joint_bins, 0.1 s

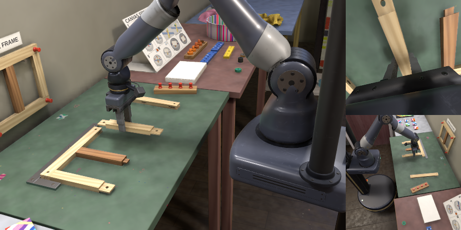R joints -14 49 82 0 49 5, 535 116 51, 0 -1 -100, -15 99 -1, 30. Torso joints 541. Base. Camera -142 884 615, 48 -74 -47, -85 -52 -5

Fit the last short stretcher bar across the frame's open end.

128 131 128 128 124 128 0 128 128 128 128
